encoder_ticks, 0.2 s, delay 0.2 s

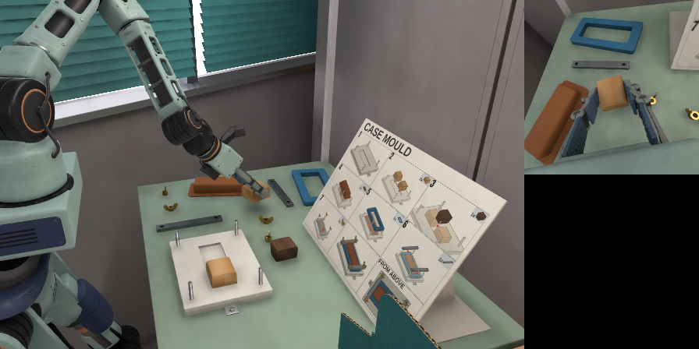R joints -62 54 -45 136 -25 -48 -129, 504 168 67, 63 23 -74, 33 -94 -1, 49. Torso joints 394. Base. Camera 218 -787 568, 28 86 -42, 95 -31 -1
1339,2665,1531,3599,1759,1506,583,49,394,0,0,2048

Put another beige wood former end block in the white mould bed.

1211,2584,1486,3628,1902,1710,646,40,394,0,0,2048
